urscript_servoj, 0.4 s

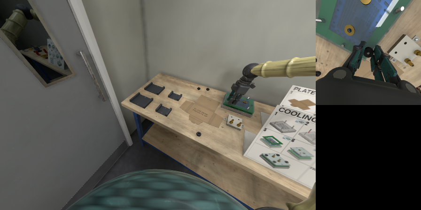R joints 141 50 15 96 -59 -60 -60, 729 -521 82, 1 0 -100, -97 23 -1, 25. Torso joints 594. Base. Camera 132 2 596, 72 3 -70, 4 -100 0
servoj([2.4678, 0.8750, 0.2660, 1.6809, -1.0254, -1.0435, -1.0404])
rq_move(199)
set_torso([0.594])
set_base([0.000, 0.000, 0.0000])

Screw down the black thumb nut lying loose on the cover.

servoj([2.5048, 0.7548, 0.1192, 1.6834, -0.8704, -0.9333, -0.2328])
rq_move(212)
